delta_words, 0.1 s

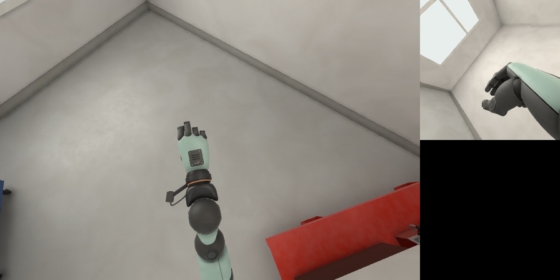R -72 477 203, -15 64 75, -13 -76 63, 18, tips 15 30 124, 22 63 125, 5 63 125, -11 40 66, -27 38 59. Base. Head -11 69. Camera 1193, 0 93 36, 100 0 0

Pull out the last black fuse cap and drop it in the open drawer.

R right 0 tipaway 0t500500500i500500500m500499500r500500500l500500500 B491460449
